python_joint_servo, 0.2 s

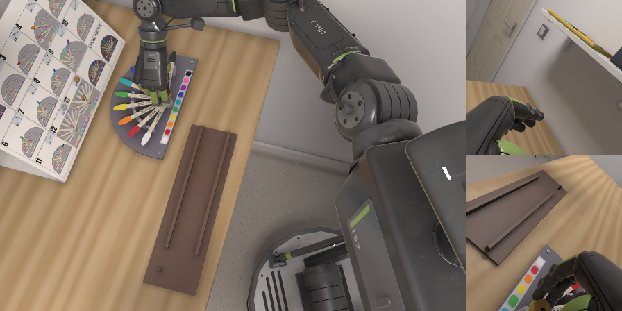R joints 30 73 -38 62 118 -80 -98, 385 -523 61, -1 -1 -100, 29 96 -1, 19, tips 14 30 124, 24 64 125, 6 65 125, -10 40 63, -21 39 56. L joints 62 41 -43 139 22 -99 136, 491 129 412, 70 -62 -35, -65 -76 3, 96, tips 15 12 123, 21 -106 124, 4 -106 125, -13 -107 122, -28 -104 102. Torso joints 472. Base. Camera 309 59 1035, -6 -37 -93, -98 18 -1
right.servo_j([0.516, 1.281, -0.663, 1.080, 2.051, -1.402, -1.714])
right.gripper.move(0.019)
right.move_thumb(0.014, 0.030, 0.124)
right.move_index(0.024, 0.064, 0.125)
right.move_middle(0.006, 0.065, 0.125)
right.move_ring(-0.010, 0.040, 0.063)
right.move_little(-0.021, 0.039, 0.056)
left.servo_j([1.077, 0.720, -0.745, 2.433, 0.380, -1.721, 2.381])
left.gripper.move(0.096)
left.move_thumb(0.015, 0.012, 0.123)
left.move_index(0.021, -0.106, 0.124)
left.move_middle(0.004, -0.106, 0.125)
left.move_ring(-0.013, -0.107, 0.122)
left.move_little(-0.028, -0.104, 0.102)
torso.move(0.472)
base.move(0.000, 0.000, 0.000)

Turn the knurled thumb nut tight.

right.servo_j([0.227, 1.486, -0.633, 1.337, 2.279, -0.916, -1.376])
right.gripper.move(0.004)
right.move_thumb(0.017, 0.047, 0.118)
right.move_index(0.022, 0.054, 0.122)
right.move_middle(0.006, 0.056, 0.121)
right.move_ring(-0.010, 0.040, 0.060)
right.move_little(-0.021, 0.040, 0.054)
left.servo_j([1.076, 0.722, -0.744, 2.431, 0.379, -1.718, 2.381])
